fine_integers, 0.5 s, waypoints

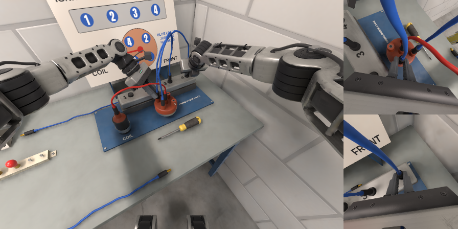R 709 -81 906, 62 13 -77, 20 -98 0, 13. L 548 68 908, -16 -60 -78, -96 27 -1, 14. Base. Head 0 50. Camera 114 0 1294, 64 0 -77, 0 -100 0
70921,-8056,90589,-28794,-2965,-10326,1333,54803,6822,90849,15445,-20429,5474,1387,0,0,0,-7,8790

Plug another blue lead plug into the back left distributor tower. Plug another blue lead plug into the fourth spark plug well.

70852,-8109,90710,-28718,-3508,-9962,32,54811,6835,90847,15385,-20385,5362,33,-3,-1,0,-4,8763
